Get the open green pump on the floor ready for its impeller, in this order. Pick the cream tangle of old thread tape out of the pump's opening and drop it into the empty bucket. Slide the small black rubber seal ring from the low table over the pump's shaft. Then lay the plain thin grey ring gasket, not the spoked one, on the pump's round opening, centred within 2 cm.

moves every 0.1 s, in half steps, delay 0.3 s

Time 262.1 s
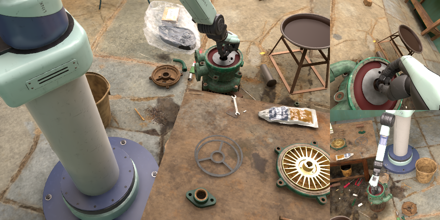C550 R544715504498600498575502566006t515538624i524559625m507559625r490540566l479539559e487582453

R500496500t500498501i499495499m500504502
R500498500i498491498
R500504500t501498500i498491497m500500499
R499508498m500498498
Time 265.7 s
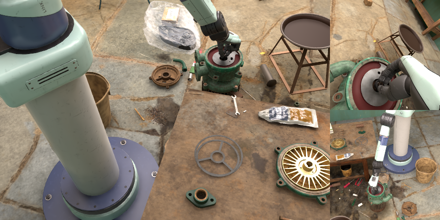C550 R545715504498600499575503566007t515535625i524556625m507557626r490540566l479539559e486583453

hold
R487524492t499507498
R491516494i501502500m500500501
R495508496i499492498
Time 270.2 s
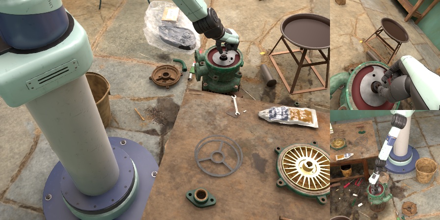C550 R545711504498600510591498541002t515533624i516557624m506544574r490540566l478539559e471581468

Rt499494502i498508502m500500501r500500501
Rr500500502
Ri499505501
hold
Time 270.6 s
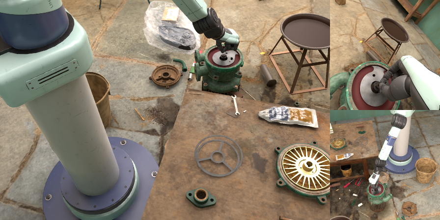C550 R545711504498600510591498541000t516539623i517553624m506544573r490540565l479539558e471581468

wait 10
R500502500
R500506500
R500508500
R500508500
R500506500
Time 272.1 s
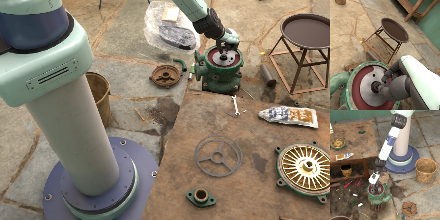C550 R545711504498600510591498541003t515534624i516559625m506544574r490540566l479539559e471581468

R500506500
hold
R500504500
hold
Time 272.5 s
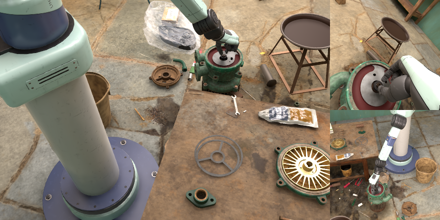C550 R545712504498600510591498540003t515534624i516559625m506544574r490540566l479539559e471583467

hold
hold
R500504500
R500510500
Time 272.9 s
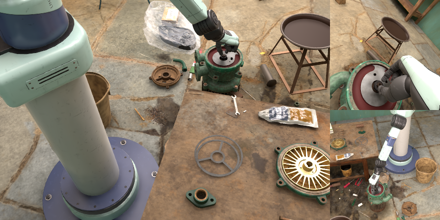C550 R545713504498600510591498541003t515534624i516559625m506544574r490540566l479539559e471584467

R500512500
R500512500
R500510500
R500510500
hold
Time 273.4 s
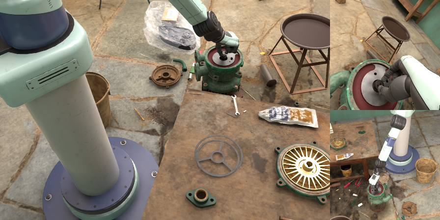C550 R545714504498600510591498541003t515534624i516559625m506544574r490540566l479539559e471585466

hold
hold
R498506497
R495510496
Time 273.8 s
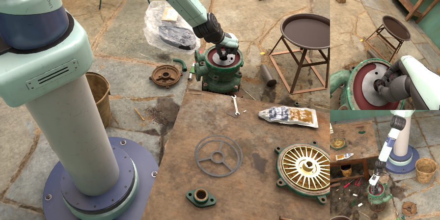C550 R545715504498600510591498541003t515533624i516559625m506544574r490540566l479539559e471587465

R495514496
R492520496
R491524494497500507500i500500501
R490526492496500508500
R489526491500500500500
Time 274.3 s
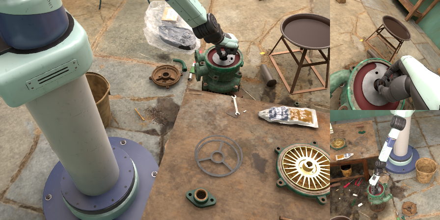C550 R545716504498599510591498541003t515534624i516560625m506544574r490540566l479539559e471587465

R486528490503502491500
R486528490499500498500t501499501
R491528494494500509500
R494524492i500497499
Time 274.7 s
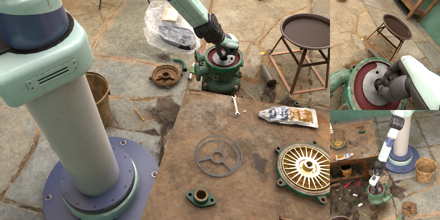C550 R545716504497599510591499540002t515534624i516560626m506544574r490540566l479539559e472587464

R493522493498500501500t501497501
Rt501497501
Ri500497499
R493518493t501496501
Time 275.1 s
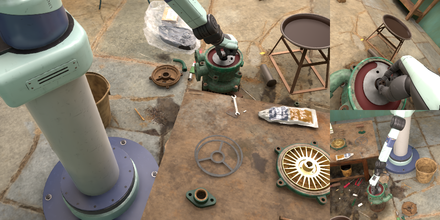C550 R544717504497599510592499540002t515535624i515561626m506544574r490540566l479539559e472588464

Ri500496499
Rt501495501
Ri501495499
R493520493t500495501
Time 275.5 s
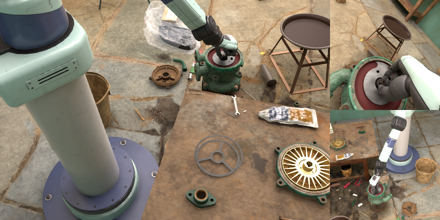C550 R544718504498599510591497540002t515535624i515562626m506544574r490540566l479539559e469590465

R493524493498500501500
R490526492t500495501i500494499
R489528491
Rt500495501
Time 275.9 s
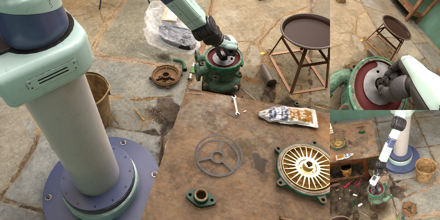C550 R544718504498599511591497540002t515535624i516561625m506544574r490540566l479539559e469590465

hold
hold
R491522494t500488501i500502499
R495514496t500486501i500503499
R499506498t500486501i500504500
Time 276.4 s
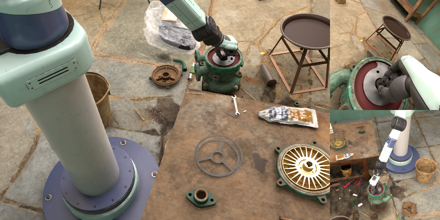C550 R544718504499599511591497541003t515534624i515560625m506544574r490540566l479539559e469591465

R500496500i500504501
R501488502t500490501i499505501
R501478502i499505501
R501468502t500505500
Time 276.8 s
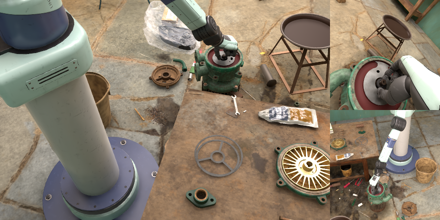C550 R544718504498599510591498540012t515526624i516562624m506544574r490540566l479539559e470590465

R501460497500496500500t500508499i500501500
R499456496497488499500
R499456491493480497500i500499500
R496454488491474497500t500502500
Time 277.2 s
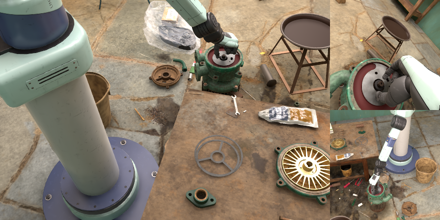C550 R544714504498599510591498540019t515521625i515567626m506544574r490540566l479539559e470586466

R497452485491470497500
R497452485491470497500
R497458485492472498500
R496470491492480498500
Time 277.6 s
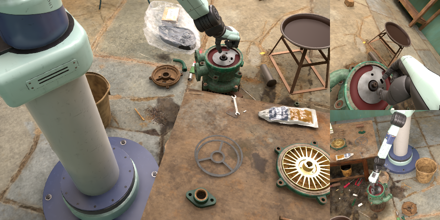C550 R544706502499600506586498551013t515527624i515566625m506544574r490540566l479539559e473576469

R498480494494486499500
R499490498
hold
hold
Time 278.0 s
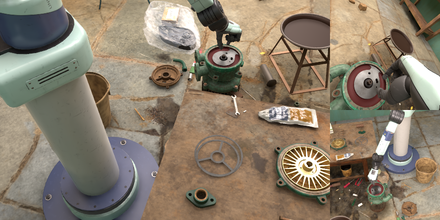C550 R544699500500600500577500564012t515527624i515566626m506544574r490540566l479539559e477566469

hold
Rt499499500i499502500
Rt499491502i499512502
Rt499477502i499525501
Rt500467499i500530499
Rt501470497i501527496
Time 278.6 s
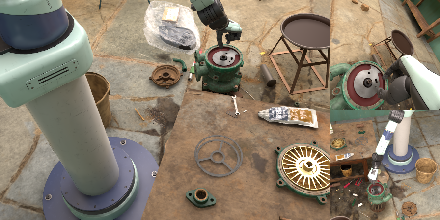C550 R544698500500600500575500566012t515527624i515566626m506544574r490540566l479539559e477565468

hold
hold
hold
Ri500501500
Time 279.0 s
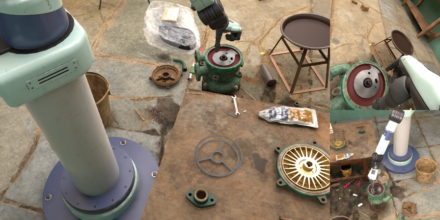C550 R544698500500600500575500566059t515496625i515598625m506544574r490540566l479539559e477565468

R499500498t500505501i500490502
R498494494500504500500t500511501i500481497
R497486485500508500500t500514500
R494472470500518500500t500512497i500487487
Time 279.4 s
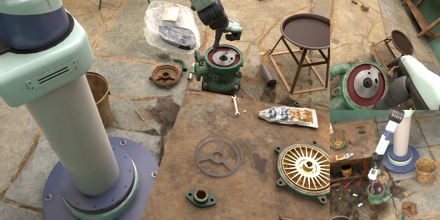C550 R544698500500600500575500566071t515488623i515606624m506544574r490540566l479539559e477565468

R490460454500526500500t500511492i501489486
R486448437500536500500t500513484i501489489
R485442425500542500500t500510486i501490495
R482444418500546500500t501511490i501491499e451452534
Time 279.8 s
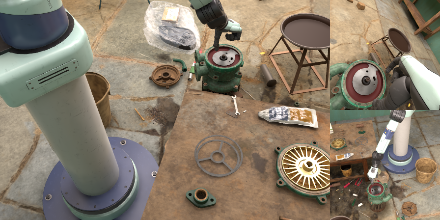C550 R543695496500600500580500560043t516504623i515582616m506544574r490540566l479539559e476562470

R482450415500546500500t501510496i501489500e454460529
R481460420498546501500t501509499i501495500
R484468428498546501500t501509500i501495500
R485478433498546501500t501507500
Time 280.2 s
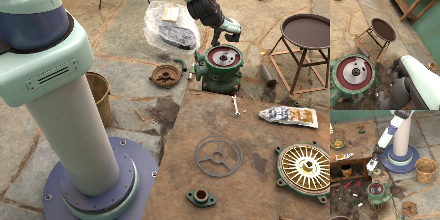C550 R540685483500600501592500538022t516519607i517569608m506544574r490540566l479539559e468553476

R486484434500546500500t500503500i500499500
R486490434500546500500t500500498i501494497m500500499r500500499
R485492433497546499500t500500499i500499500m500500501r500500501
R485496433498546501500t500502498i500496498m501500500r500500499
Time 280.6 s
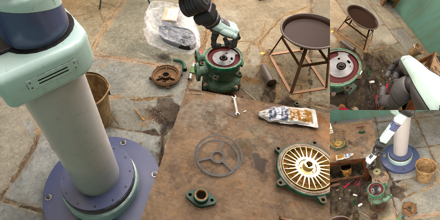C550 R538680470500600501599500511009t518529607i518563608m506544574r490540566l479539559e462549480

R485498433498546501500t501508497i501493497m500500497r500500497l500500498
R485500430500546500500t500501501i500502501m500500501r499500500l500500501
R484500431500546500500i499504502m499500501r500500501
R484500431500546500500m500500502
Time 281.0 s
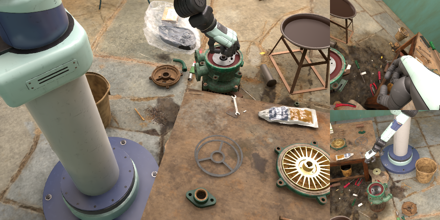C550 R535678458500600500598500482006t517531605i518560607m507543574r490540566l479539559e458549482

R484500431498546501500
R485500430498546501500
R485500430498546501500
R485500430500546500500
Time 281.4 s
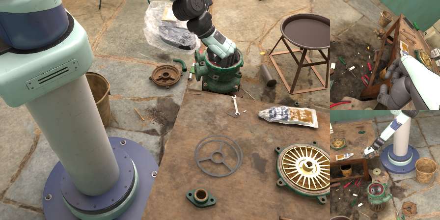C550 R533678446500600501589500455006t517531606i518562608m506543574r490540566l479539560e457550482

R484500431500546500500
R485500430500546500500
R485500430498546501500
R485500430498546501500
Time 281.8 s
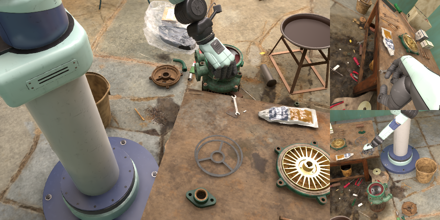C550 R530678433500600501573500432006t517531606i518562608m506543574r490540566l479539560e458551482

R485498430498546501500e532504483
R485498430500546500500e537502479
R484500431500546500500e540502477
R485502433500546500500e539506475
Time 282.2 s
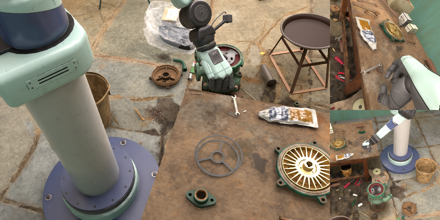C550 R527678420500600500551500414006t517531606i518562608m506543574r490540566l479539560e462553480

R484502431500546500500e542508473
R484506428500542500500e546510468
R484512424498538501500e548514464
R483522419498526501500
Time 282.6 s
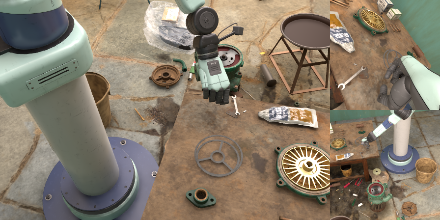C550 R525678408500600500524500403006t517531606i518562608m506543574r490540566l479539560e468553476

R482528418
R485528433
R489520452
R496512476
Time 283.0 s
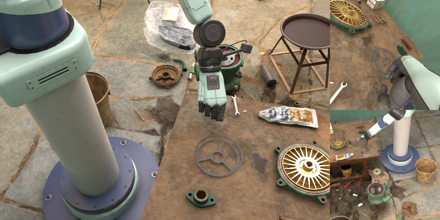C550 R522681394500600500503500400006t517531606i518562608m506543574r490540566l479539560e477556470

hold
hold
hold
R500502493500504500500
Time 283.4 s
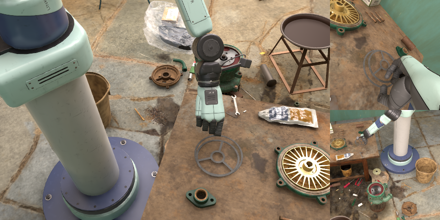C550 R520684386500600500503500400006t517531606i518562608m506543574r490540566l479539560e483559465

R497504482500508500500
R498508465500518500500
R496512449500526500500
R497516436500532500500
R495518430500536500500
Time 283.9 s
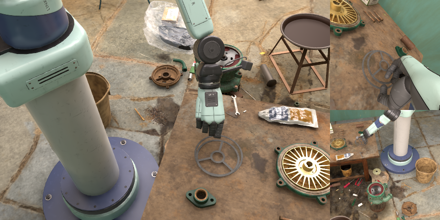C550 R520685385500600500500500400006t517531606i518562608m506543574r490540566l479539560e484560464

R494518429500536500500
R494518431500536500500
R495518443500530500500
R499518460500524500500
